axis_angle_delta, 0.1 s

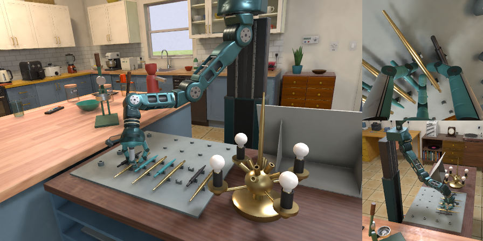R 567 -265 33, -9 -9 -99, -86 -50 12, 22, tips 0 -20 151, 17 10 151, -16 9 151. Base. Camera 1201 335 481, -82 -48 -31, -49 87 -6

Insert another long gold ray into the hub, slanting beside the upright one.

position: 0.0 0.1 -0.1; rotation: -0.04 0.08 -1.00 0.4; gripper: 3.4; thumb: 0.0 -0.4 0.1; index: 0.7 0.4 0.3; middle: -0.5 0.3 0.2
base: 0.0 0.0 0.0
